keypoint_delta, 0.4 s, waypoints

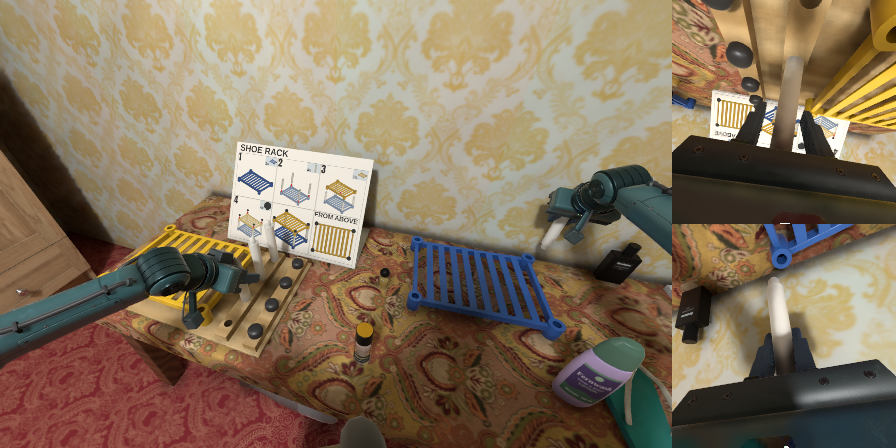R 546 391 537, 27 77 58, -90 0 43, 22. L -209 465 425, 28 72 63, -92 0 40, 46. Base. Camera 563, 0 60 80, 100 0 0

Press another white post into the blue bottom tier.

R500500500480500509520500491 L500500500542500481458500518 B500500500
